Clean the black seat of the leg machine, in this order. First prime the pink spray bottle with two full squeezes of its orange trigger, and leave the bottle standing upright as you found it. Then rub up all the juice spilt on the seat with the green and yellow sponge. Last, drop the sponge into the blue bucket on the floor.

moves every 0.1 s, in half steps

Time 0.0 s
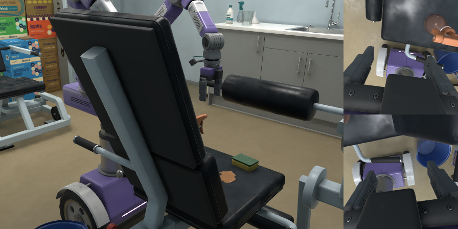C520 R466613550500600500435500424094e417502573 L541611596500600500435500424094e510511651

hold
R490488497500502500500 L492500499495500496500
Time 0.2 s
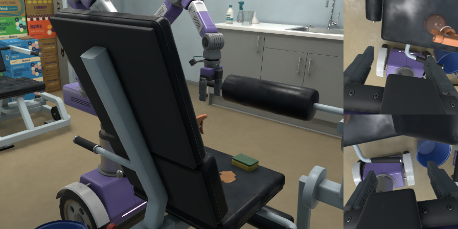C520 R466613550500600500435500424094e417502573 L541611596500600500435500424094e510511651

R477466493500506500500 L479502500488498492500
R462444488500508500500 L466504500482496486500
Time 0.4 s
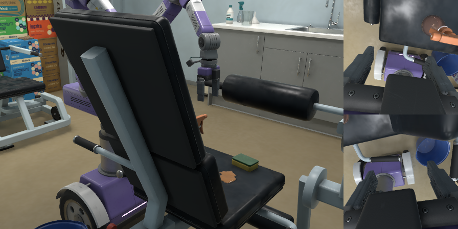C520 R463608549500600500433500426094e414501575 L538612596504600494435498424094e509509653

R451428484500512500500 L459508497477496480500
R443418480500514500500 L458516488471496478500
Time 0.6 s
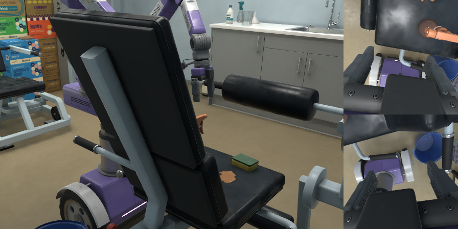C520 R458600548500600500429500429094e407499579 L533613596512598485436496423094e505506655

R440416478500514500500 L463524478469496478500
R436422475500512500500 L471534467469496478500
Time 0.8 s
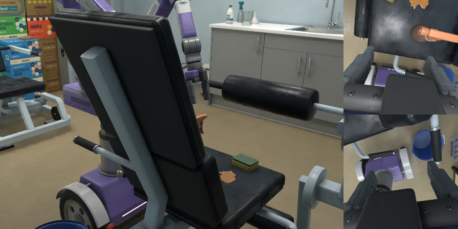C520 R451591545501600499426500433094e399497584 L530616593520595474437493423094e500503654

R432430470502514501500 L473540460471496480500
R427438466501514503500 L476540459471496480500
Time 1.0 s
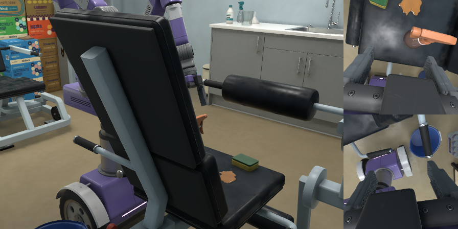C520 R445585543501600500423500436094e393496588 L527620590525591467437490423094e490504644

R421442464499514502500 L480538458469496478500
R415448462500514500500 L482534457468496475500
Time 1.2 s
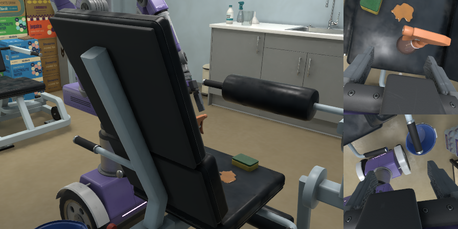C520 R435578538500600500419500441094e389496592 L524625585534583456438485423094e475509630

R414454460500514500500 L484534457468494475500
R413458457499514502500 L487532462472496476500
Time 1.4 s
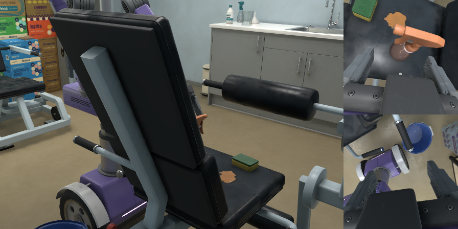C520 R426573534501600500417500445094e386496594 L523628580542574448438482424094e462518619

R413458457499514502500 L488528471477496480500
R412458459500514500500 L491520482485498489500
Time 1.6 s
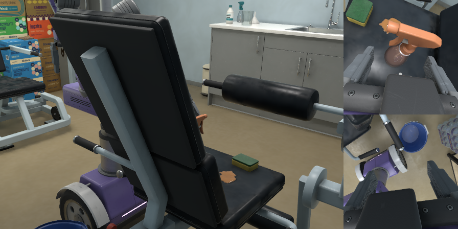C520 R416568529501600500414500449094e384496596 L521631578547567443437480425094e454527613

R414458460500512500500 L494510492493500496500
R426464463499512502500
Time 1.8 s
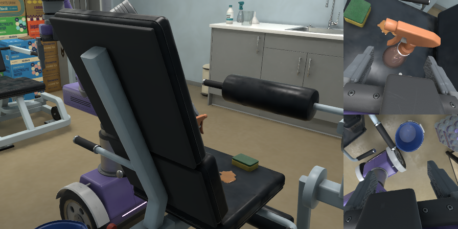C520 R409565526501600500412501452094e383496596 L521631577548566442437479425094e452530611

R438470470499510502500
R458480480
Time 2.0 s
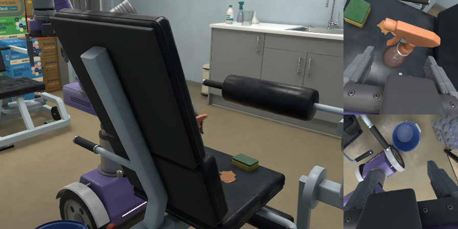C520 R401561522500600499410500456094e384496596 L521631577547566441437479425094e452530611

R482492492500502500500
hold
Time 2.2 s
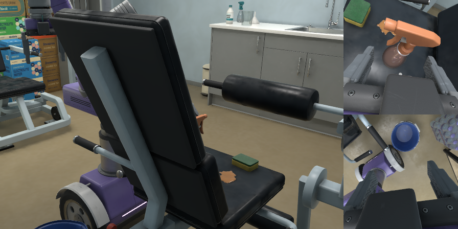C520 R400560522501600500410500456094e384497595 L521631577547566441437479425094e452530611

hold
hold
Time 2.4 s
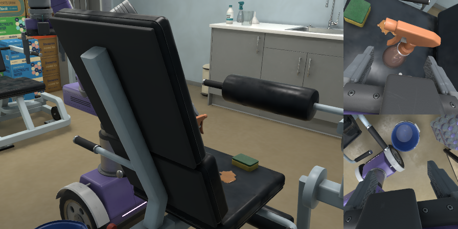C520 R400560522500600500410500457094e384497595 L521631577547566442437479425094e452530611

L511514487500500500494
L523530474500500500489
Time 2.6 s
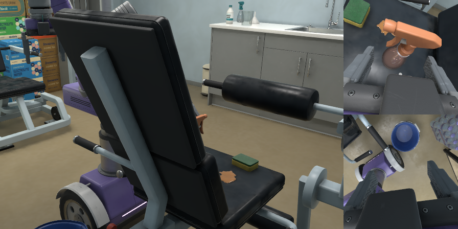C520 R400560522500600500410500457094e384497595 L522633575547566442437479425094e452531610

L533542464
L533542462500500500490
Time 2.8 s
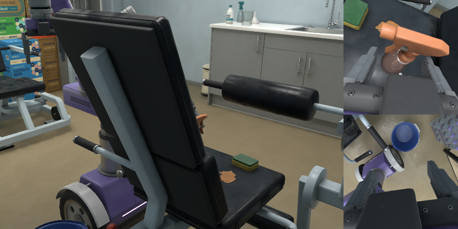C520 R400560522500600500410500457094e384497595 L526638571548566442437479425080e456536607

L527538467
L521530473500500500477
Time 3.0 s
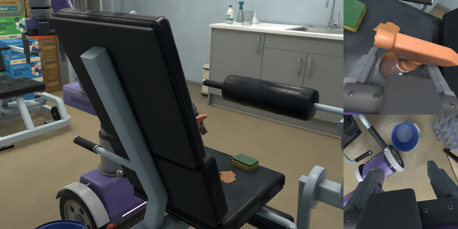C520 R400560522500600500410500457094e384497595 L529642568547566442437479425074e459540605

L510516482
L499504489498500499473
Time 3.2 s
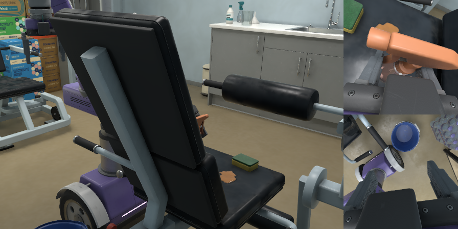C520 R400560522500600500410500457094e384497595 L530643566547566441437479425059e460542604

L496504494e484510497
L495504496e484508497
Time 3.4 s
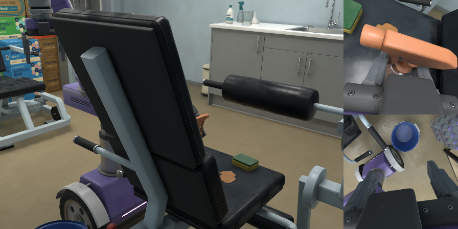C520 R400560522500600500410500457094e384497595 L529643565548565441437478426046e459543604

L495504496
L497504497502500501490
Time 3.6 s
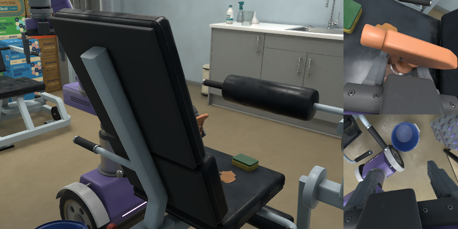C520 R400560522500600500410500457094e384496595 L529643565548565441437479425046e458543604

L498504499502500501490
L498504499502500501490
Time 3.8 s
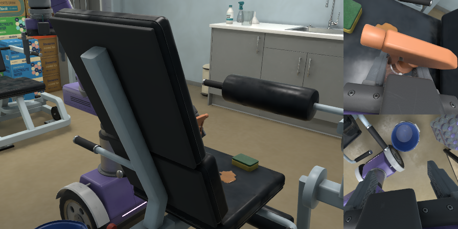C520 R400560522500600500410500457094e384496595 L529643565548565441437479425046e458543604

hold
hold
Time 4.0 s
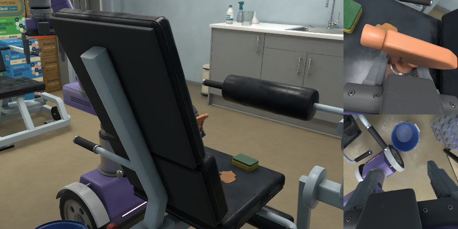C520 R400560522500600500410500457094e384496595 L529643565548565441437479425046e458543604

L501504504500500500514
L504504508500500500520
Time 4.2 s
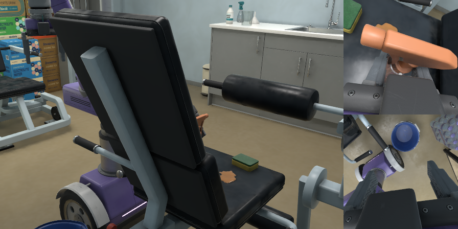C520 R400560522500600500410500457094e384496595 L529643565548565441437479425046e458543604

L505504510
L506502508502500501518
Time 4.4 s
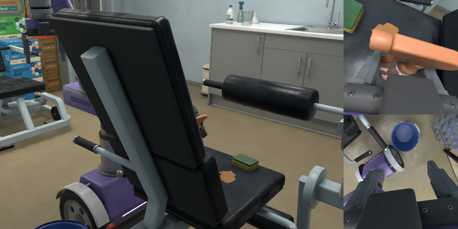C520 R400560522500600500410500457094e384496595 L529643566548565441437479425072e459543604

L504500506
L502500501500500500485
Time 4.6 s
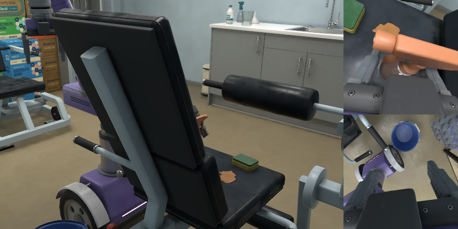C520 R400560522500600500410500457094e384496595 L530643567548566441437479425072e460543604

L499500497
L496500494500500500468
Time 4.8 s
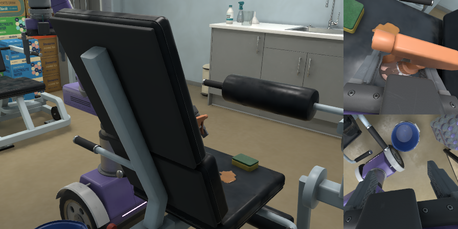C520 R400560522500600500410500457094e384496595 L530643566548565441437479425064e460543604

L494500492
L494500492
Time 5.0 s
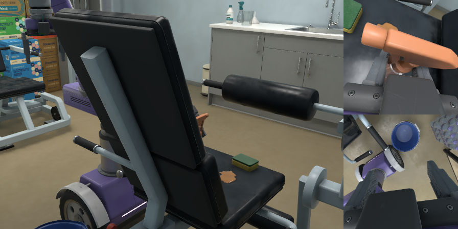C520 R400560522500600500410500457094e384496595 L529643565548565441437479425046e459543604

hold
L496502499
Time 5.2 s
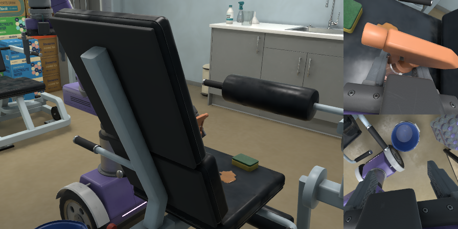C520 R400560522500600500410500457094e384496595 L529643565548565441437479425046e459543604

L496502499500500500492
L498502499500500500490
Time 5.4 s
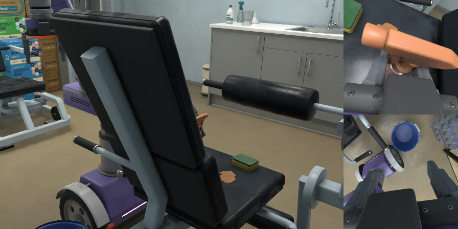C520 R400560522500600500410500457094e384496595 L529643565548565441437479425046e458543604

hold
hold
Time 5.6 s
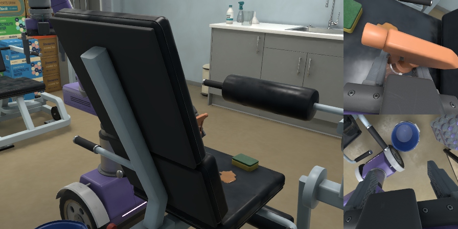C520 R400560522500600500410500457094e384496595 L529643565548565441437479425046e458543604

hold
L501502503502500501514
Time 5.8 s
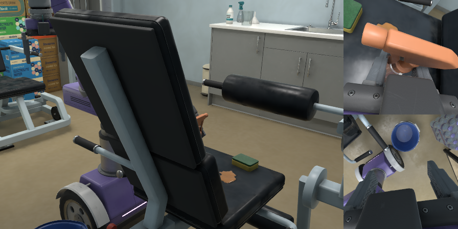C520 R400560522500600500410500457094e384496595 L529643565548565441437479425045e458543604

L504502506502500501523
L510502509
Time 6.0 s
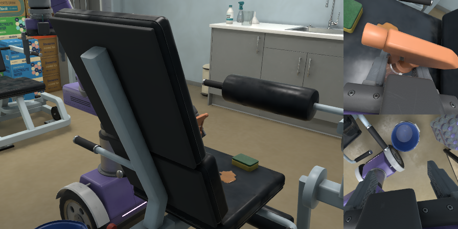C520 R400560522500600500410500457094e384496595 L529643566548565441437479425045e459543604

L510502514500500500535
L511502512
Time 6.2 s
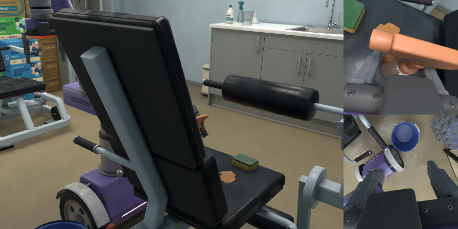C520 R400560522500600500410500457094e384496595 L530643567548565441437479425074e460543604

L507496511500500500516
L493482521
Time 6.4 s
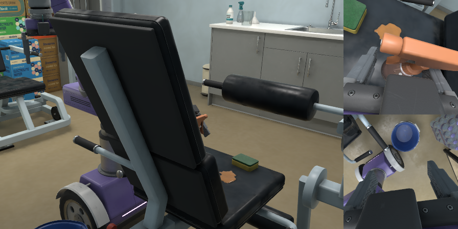C520 R400560522500600500410500457094e384496595 L531643568548565441437479425083e461542604

L477466533500500500507
L465448550e462450526
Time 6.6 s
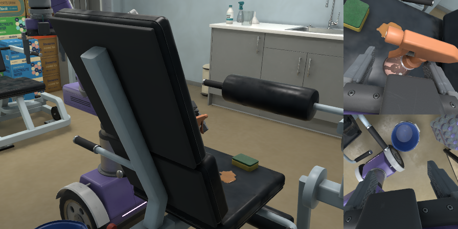C520 R400560522500600500410500457094e384496595 L528638573548565441437479425090e459539606

L464438566501500498500
L486442584503502497500
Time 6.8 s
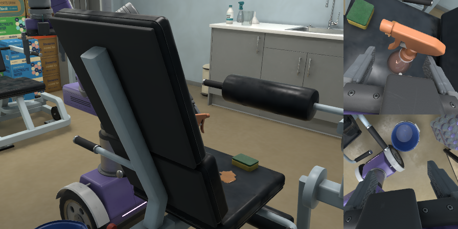C520 R400561522500600500410500457094e384496595 L525633578548565442437479425090e455533609

L516454593506504496500
L546472592508506496500e557474512
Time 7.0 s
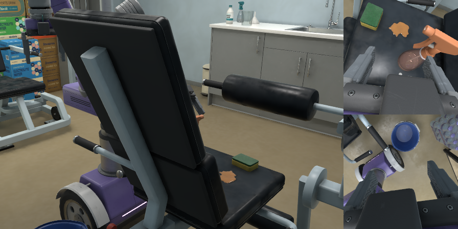C520 R400560522500600500410500457094e384496595 L527627591548566442435483426090e457527612

L568486583506506496500e579494502
L587498562506506494500e594510496
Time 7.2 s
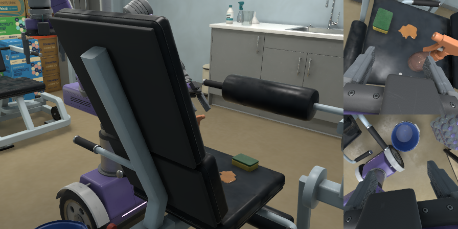C520 R400561522500600500410500457094e384496595 L535626599548566443433485427090e465526612

L601508539508506494500e594520496
L602518497508506494500e576530493
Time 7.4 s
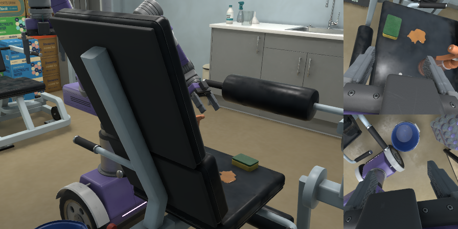C520 R400560522500600500410500457094e384496595 L546627602548567444431489428090e475528612

L594526461508504494503e556538491
L585528437506504494500e540542488
